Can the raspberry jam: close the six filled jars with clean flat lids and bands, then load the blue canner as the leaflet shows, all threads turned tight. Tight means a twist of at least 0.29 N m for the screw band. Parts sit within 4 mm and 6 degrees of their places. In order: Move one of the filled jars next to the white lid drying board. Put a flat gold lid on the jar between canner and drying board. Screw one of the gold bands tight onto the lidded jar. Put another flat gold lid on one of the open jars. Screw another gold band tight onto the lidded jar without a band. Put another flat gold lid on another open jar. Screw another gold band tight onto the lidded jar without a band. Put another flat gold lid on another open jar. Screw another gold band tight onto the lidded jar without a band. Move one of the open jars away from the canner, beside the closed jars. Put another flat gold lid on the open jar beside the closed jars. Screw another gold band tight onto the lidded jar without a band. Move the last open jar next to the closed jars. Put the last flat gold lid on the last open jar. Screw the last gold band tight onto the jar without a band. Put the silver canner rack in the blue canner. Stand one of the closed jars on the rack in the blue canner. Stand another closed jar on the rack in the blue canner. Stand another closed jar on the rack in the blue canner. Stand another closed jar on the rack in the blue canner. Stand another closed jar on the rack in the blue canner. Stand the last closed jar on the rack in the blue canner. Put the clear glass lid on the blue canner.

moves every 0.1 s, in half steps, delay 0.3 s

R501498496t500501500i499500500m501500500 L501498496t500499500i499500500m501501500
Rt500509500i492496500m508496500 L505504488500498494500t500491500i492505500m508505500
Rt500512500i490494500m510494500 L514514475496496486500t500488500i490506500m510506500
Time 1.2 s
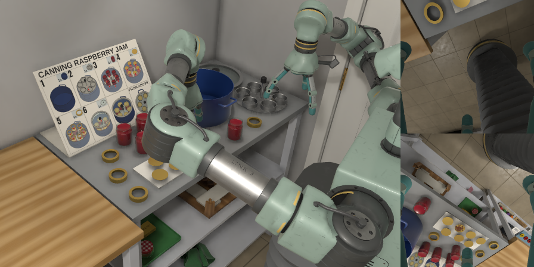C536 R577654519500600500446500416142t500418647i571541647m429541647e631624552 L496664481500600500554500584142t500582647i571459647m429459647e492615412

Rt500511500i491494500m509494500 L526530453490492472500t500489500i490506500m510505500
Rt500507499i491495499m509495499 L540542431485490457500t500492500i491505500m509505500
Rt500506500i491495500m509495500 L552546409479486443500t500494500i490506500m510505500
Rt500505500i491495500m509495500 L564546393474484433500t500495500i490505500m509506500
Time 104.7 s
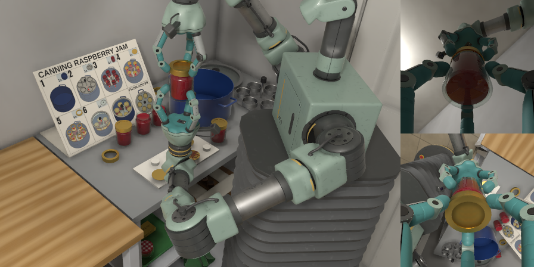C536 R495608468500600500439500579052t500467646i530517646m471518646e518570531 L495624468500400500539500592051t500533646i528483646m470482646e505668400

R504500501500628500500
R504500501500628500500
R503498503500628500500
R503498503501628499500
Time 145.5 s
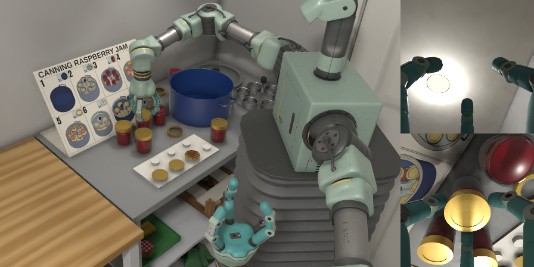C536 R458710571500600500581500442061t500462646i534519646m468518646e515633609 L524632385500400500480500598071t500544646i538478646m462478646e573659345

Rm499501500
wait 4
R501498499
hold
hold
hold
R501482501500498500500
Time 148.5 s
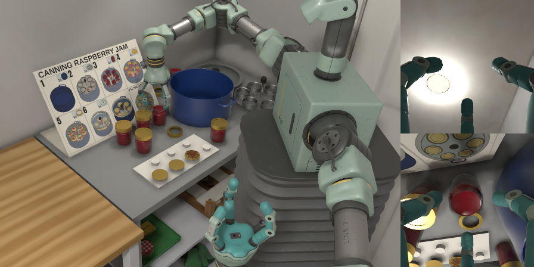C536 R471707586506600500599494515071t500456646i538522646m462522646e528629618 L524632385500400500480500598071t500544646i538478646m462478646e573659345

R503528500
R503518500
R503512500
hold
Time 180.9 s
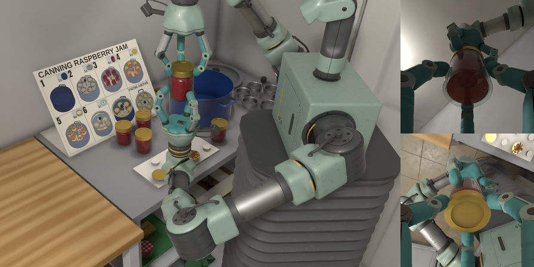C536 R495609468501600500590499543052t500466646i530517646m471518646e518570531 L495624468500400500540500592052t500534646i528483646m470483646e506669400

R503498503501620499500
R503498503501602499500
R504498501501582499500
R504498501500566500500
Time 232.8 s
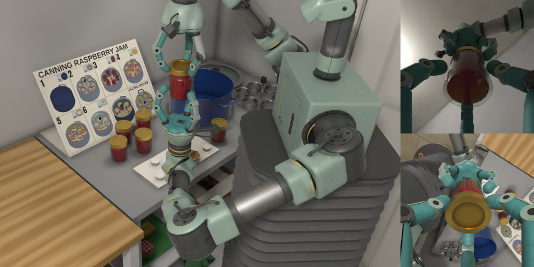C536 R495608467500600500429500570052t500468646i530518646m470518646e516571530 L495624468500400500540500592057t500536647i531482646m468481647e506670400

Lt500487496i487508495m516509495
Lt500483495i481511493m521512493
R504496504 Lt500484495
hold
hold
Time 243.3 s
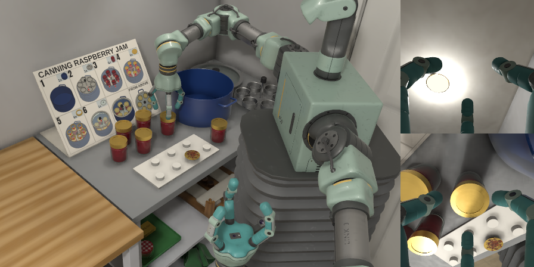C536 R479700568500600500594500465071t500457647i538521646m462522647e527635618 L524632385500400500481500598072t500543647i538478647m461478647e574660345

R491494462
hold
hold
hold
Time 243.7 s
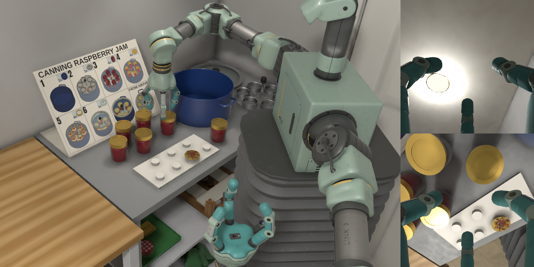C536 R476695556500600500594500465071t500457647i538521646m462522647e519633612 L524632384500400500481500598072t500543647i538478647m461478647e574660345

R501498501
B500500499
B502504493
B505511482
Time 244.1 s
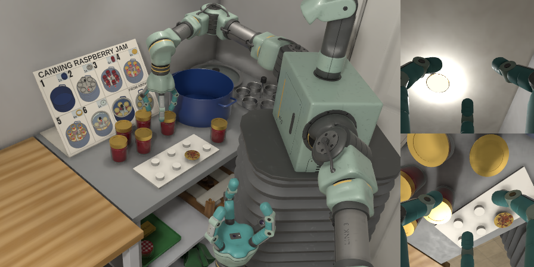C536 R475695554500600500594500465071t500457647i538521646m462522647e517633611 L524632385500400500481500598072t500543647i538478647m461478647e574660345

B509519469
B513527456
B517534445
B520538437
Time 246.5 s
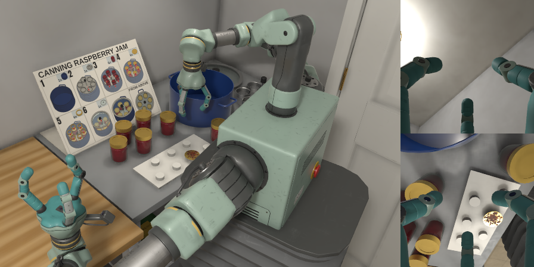C536 R500695563500600500555500416071t500457647i538521646m462522647e567633583 L439632397500400500543500590072t500543647i538478647m461478647e456660336

hold
hold
R501486499t500503500i498499500m502498500
R504476501t500511500i491495500m510494500
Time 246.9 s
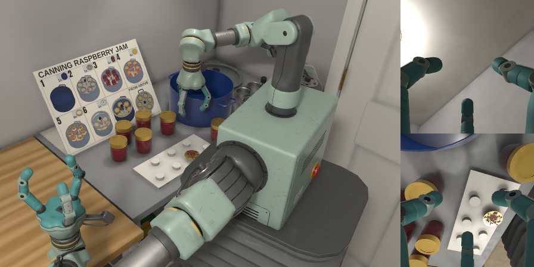C536 R500695563500600500555500416071t500457647i538521646m462522647e567633583 L439632397500400500543500590072t500543647i538478647m461478647e456660336

R515466511t500512500i490494500m511494500
R530466527t500512500i490494500m511494500
R554468554t500505500i494497500m505497500
R576476577t500505500i496498500m505497500
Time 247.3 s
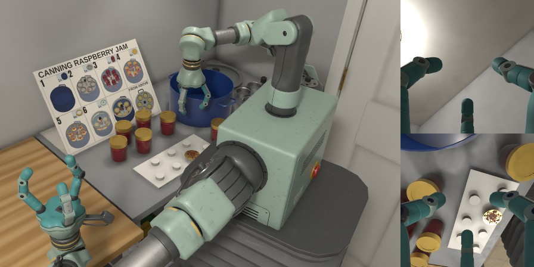C536 R500693563500600500555500416059t500464647i533519647m468519647e568632583 L439632397500400500543500590072t500543647i538478647m461478647e456660336

R594484596t500501499i499500499m502499499
R602490602t500506498i493496498m508495497
R605494605t500501500i497499500m501499500
R605498605t500503499i496497499m505497498
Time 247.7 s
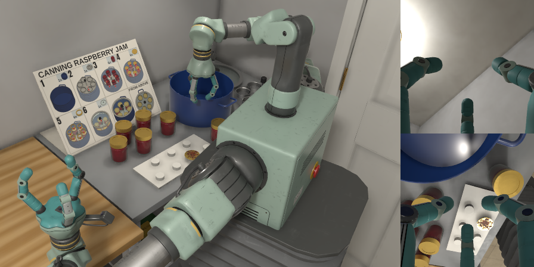C536 R512688575500600500554500416040t500473647i525514646m476514647e583631583 L439632397500400500543500590072t500543647i538478647m461478647e456660336

R605500605t500508497i490494496m511494496
R605502605t500499501i501500501m498501501
R605504605
R605506605
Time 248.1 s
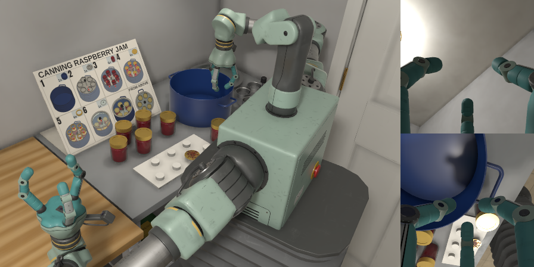C536 R529688592499600499554500416031t500476645i521512645m481511645e597633581 L439632397500400500543500590072t500543647i538478647m461478647e456660336

R605508605
R603512604501500499500i501501500
R603514604
R600518601
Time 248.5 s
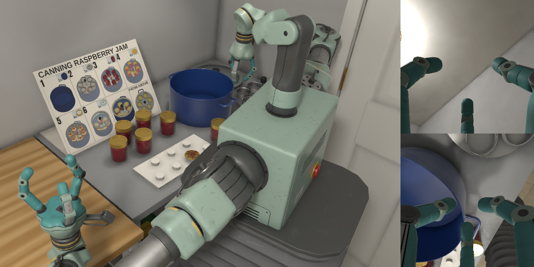C536 R550689614499600499554500416035t500474647i522512646m478513647e610636577 L439632397500400500543500590072t500543647i538478647m461478647e456660336

R591520590
R576520574
R554520551
R533516532
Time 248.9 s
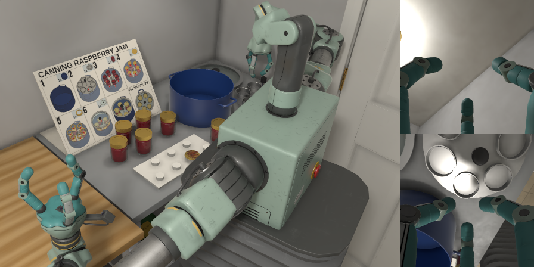C536 R566692631499600499554499416035t500474647i522513646m478513647e611637576 L439632397500400500543500590072t500543647i538478647m461478647e456660336

R515510513
hold
hold
hold
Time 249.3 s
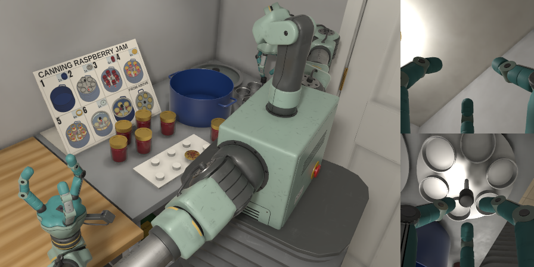C536 R576696640500600499554500416035t500474647i522513646m478513647e608637577 L439632397500400500543500590072t500543647i538478647m461478647e456660336

hold
hold
R498496496
hold
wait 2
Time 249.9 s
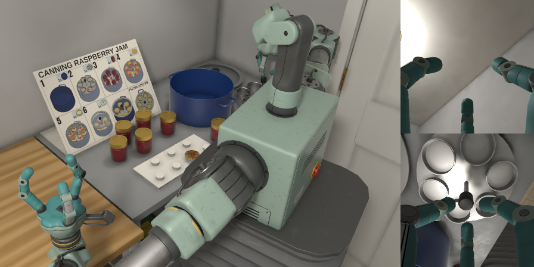C536 R576697640500600500554500416035t500474647i522513646m478513647e608637577 L439632397500400500543500590072t500543647i538478647m461478647e456660336

R501504499
R501512499
R501524501
R500532503
R501532501
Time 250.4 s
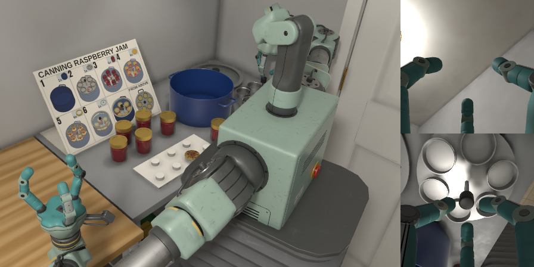C536 R576697640500600500554500416035t500474647i522513646m478513647e608638577 L439632397500400500543500590072t500543647i538478647m461478647e456660336

R501524499
R501516499
R500510497
hold
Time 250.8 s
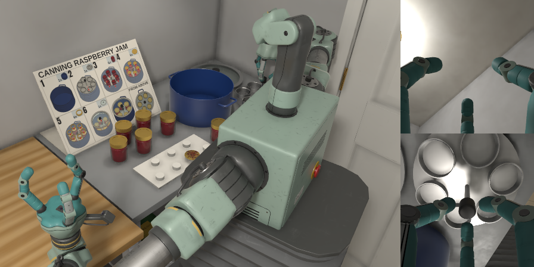C536 R575702641500600500555500416035t500474647i522513646m478513647e607639578 L439632397500400500543500590072t500543647i538478647m461478647e456660336

R500502497t500501500m501500500
Rt500504498i496497498m505497498
Rt500504500i498499500m503498500
Rt500504500i497498500m504498500
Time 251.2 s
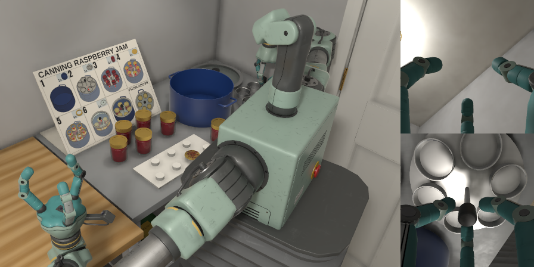C536 R576705641500600500554500416035t500474647i522513646m478513647e607639578 L439632397500400500543500590072t500543647i538478647m461478647e456660336

R503496497t500503501i498499501
Rt500504500i497498500m504498500
Rt500504500i497498500m504498500
Rt500505500i496498500m499500500
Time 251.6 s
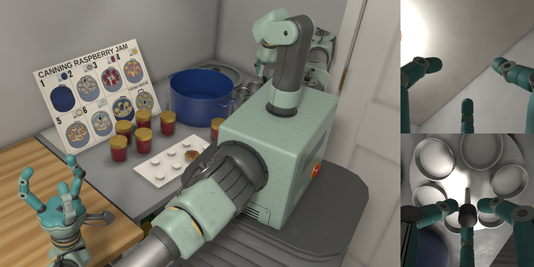C536 R575706641500600500554500416028t500478646i520511646m481511646e607639578 L439632397500400500543500590072t500543647i538478647m461478647e456660336

Rt500499500
Rt500499500i496498501
Rt500506497i495497497m507496497
Rt500515494i486492492m517490492
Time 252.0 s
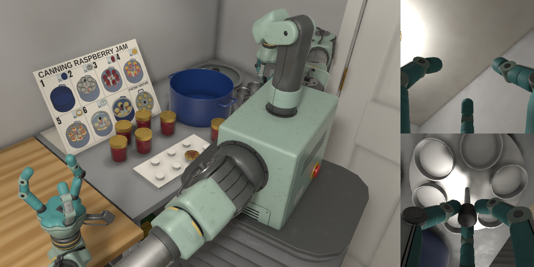C536 R576706641500600500554500416022t500482647i516509647m482510647e607639578 L439632397500400500543500590072t500543647i538478647m461478647e456660336

R500494497t500517492i482490488m520489489
R500480497i483490489
R500460497
R500430497t500517491i481489487m521487487
R501406496t500519490i478488485m523485485
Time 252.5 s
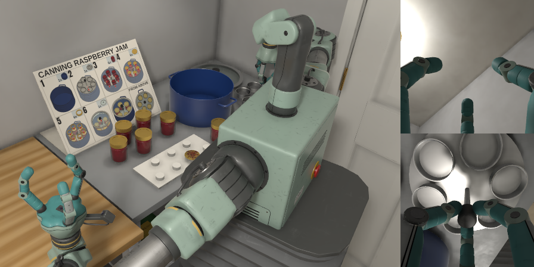C536 R576706641500600500554500416018t500484646i514508646m484509646e607639578 L439632397500400500543500590072t500543647i538478647m461478647e456660336

R500384497t500520489i476487483m525484483
R498374496
R494380495i476487484
R485394489
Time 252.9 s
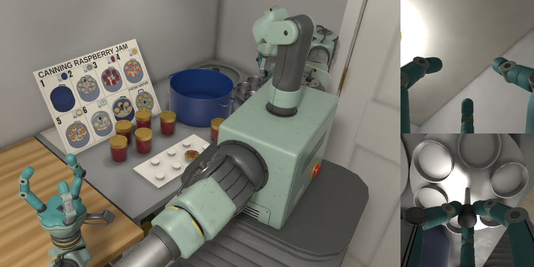C536 R576696641500600500554500416017t500484646i514508646m484510646e608637578 L440632397500400500543500590072t500543647i538478647m461478647e456660336

R459416479
R430438467
R406458455
R394468450
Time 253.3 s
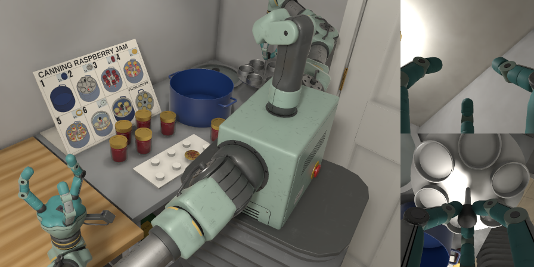C536 R575676641499600500554500416017t500484646i514508646m484510646e605632578 L439632397500400500543500590072t500543647i538478647m461478647e456660336

R388478448
R387482447
R385486445
R385490445
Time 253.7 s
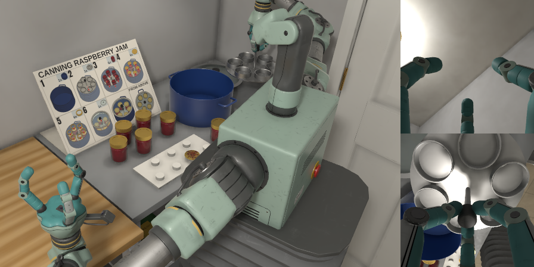C536 R557667633500600500554500416017t500484646i514508646m484510646e598628580 L439632397500400500543500590072t500543647i538478647m461478647e456660336

R387494447e434486508
R387498447i476488485
R390504446
R395510449
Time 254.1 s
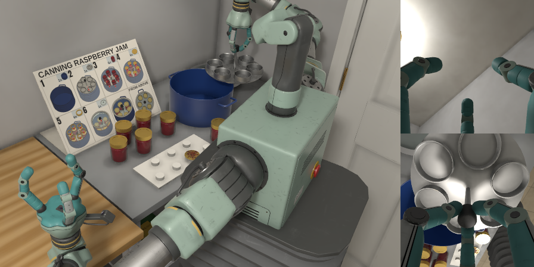C536 R539666625500600500554500416017t500484646i514508646m484510646e590627582 L439632397500400500543500590072t500543647i538478647m461478647e456660336

R417524460
R446540473
R475562486
R493574493
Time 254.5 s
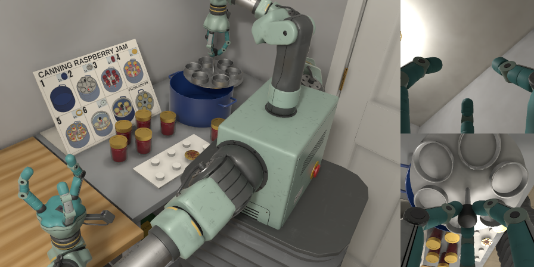C536 R516668615500600500555500416017t500484646i514508646m484510646e575626583 L439632397500400500543500590072t500543647i538478647m461478647e456660336

R501568499
R501550499
R503526497
R501508496
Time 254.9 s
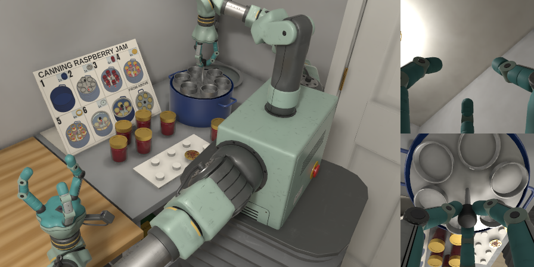C536 R511680613500600500554500416017t500484646i514508646m484510646e574633584 L439632397500400500543500590072t500543647i538478647m461478647e456660336

Rt501521488i476489484m525484482
hold
hold
hold
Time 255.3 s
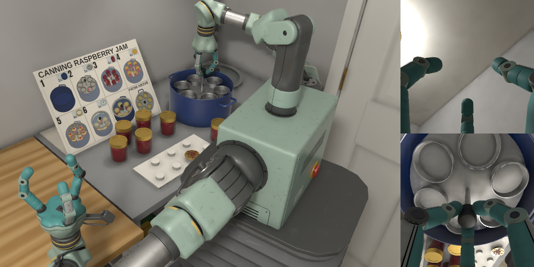C536 R511686613500600500554500416017t500484646i514508646m484510646e575635584 L439632397500400500543500590072t500543647i538478647m461478647e456660336

hold
hold
R504494498
hold
hold
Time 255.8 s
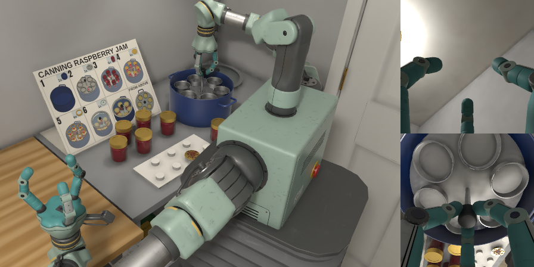C536 R511686613500600500554500416017t500485646i514508646m484510646e575635584 L439632397500400500543500590072t500543647i538478647m461478647e456660336

hold
R501500499
R500510497500502500500
R500524497
R500534494500504500500
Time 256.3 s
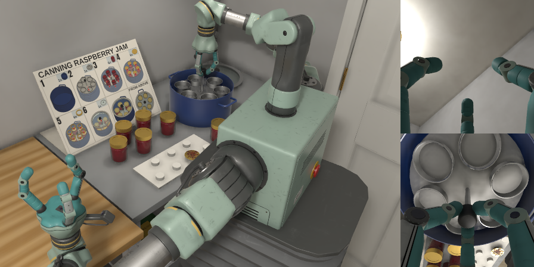C536 R511686613500600500554500416017t500485646i514508646m484510646e575636584 L439632397500400500543500590072t500543647i538478647m461478647e456660336

R501542496500504500500
R501544496500506500500
R500544497
R500542497
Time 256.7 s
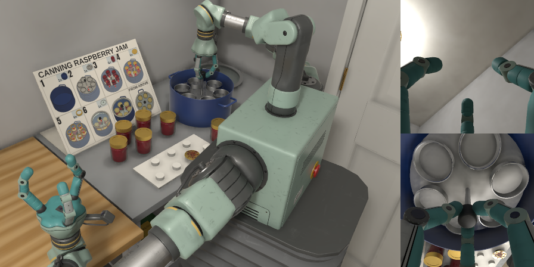C536 R511690613500600500553500416017t500485646i514508646m484510646e575638584 L439632397500400500543500590072t500543647i538478647m461478647e456660336

R500534497
R503526497t501520489i476490485m526483482
R503516497501500501500
R503508497
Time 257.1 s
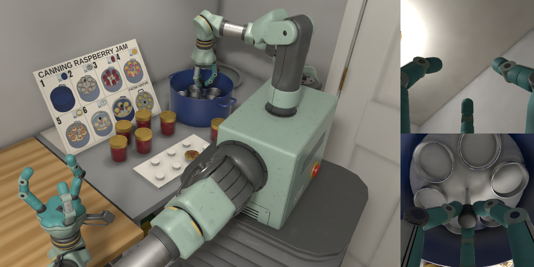C536 R511700613500600500551499414017t500485646i514508646m484510646e575643584 L439632397500400500543500590072t500543647i538478647m461478647e456660336

R501504499
R501502499t501515492i482492489m520487487
Rt500505498i493497497m507495497
Rt500499500i501500500m499500500
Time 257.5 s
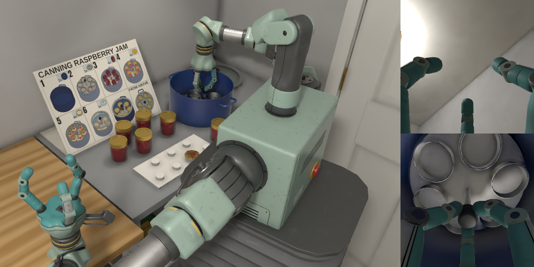C536 R511704613500600500551500414017t500485646i514509646m484510646e575644584 L439632397500400500543500590072t500543647i538478647m461478647e456660336

Rt500498500i501501500m498501500
Rt500497500i502502500m498501500
Rt500497500i503502500m497502500
Rt500494500i505503500m495502500
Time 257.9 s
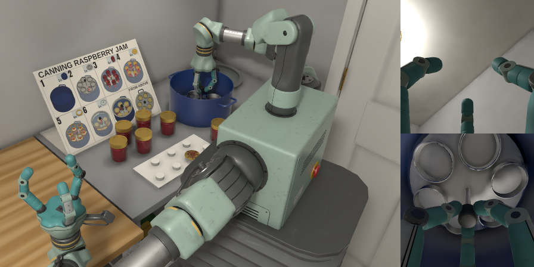C536 R511705613500600500551500414020t500483646i515509646m483510646e575645584 L439632397500400500543500590072t500543647i538478647m461478647e456660336

Rm497501500
Rt500496500i503501500
hold
Ri501500500
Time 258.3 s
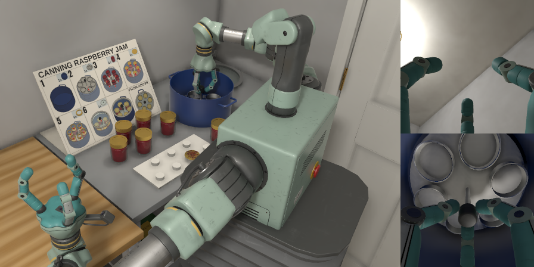C536 R511705613500600500551500414030t500478646i519512646m479512646e575644584 L439632397500400500543500590072t500543647i538478647m461478647e456660336

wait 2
R503480497500502500500t500491500i508504500m493504500
R500460494500506500500t500483500i515508500m485508500
R492436485500520500500
R483424471500536500500
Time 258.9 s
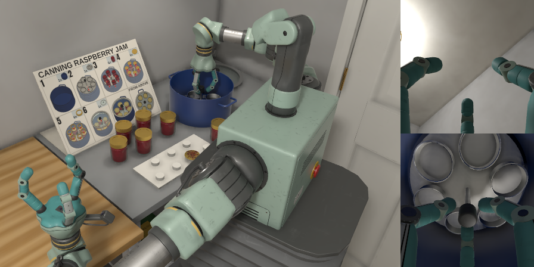C536 R511704613500600500551500414035t500475647i522513646m478513646e575644584 L439632397500400500543500590072t500543647i538478647m461478647e456660336

R465424447500556500500m497502500
R448432423500574500500i501501500
R437452408500584500500
R435472404500590500500
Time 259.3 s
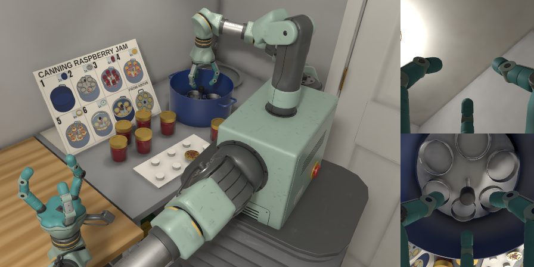C536 R508692608500600500533500406067t500458647i536520647m464520647e574640584 L439632397500400500543500590072t500543647i538478647m461478647e456660336

R437492406500592500500
R437506406500592500500
R437524406499592501500
R437542408499590501500
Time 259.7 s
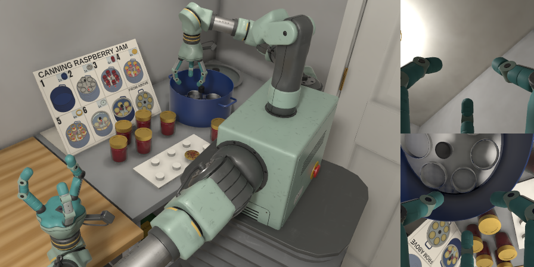C536 R497686594500600501486501401067t500458647i536521647m464521647e567639584 L439632397500400500543500590072t500543647i538478647m461478647e456660336

R448560423499578501500
R461568441499564501500
R478564464499546501500
R490552481500530500500
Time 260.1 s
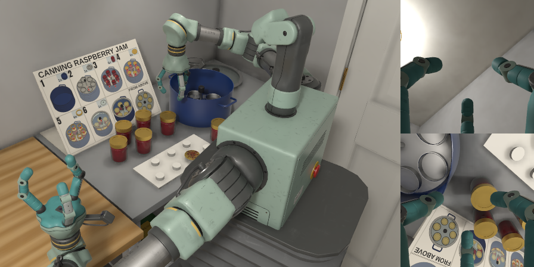C536 R485691578500600501435501424067t500458647i536521647m464521647e556646582 L439632397500400500543500590072t500543647i538478647m461478647e456660336

R498530493
hold
hold
hold
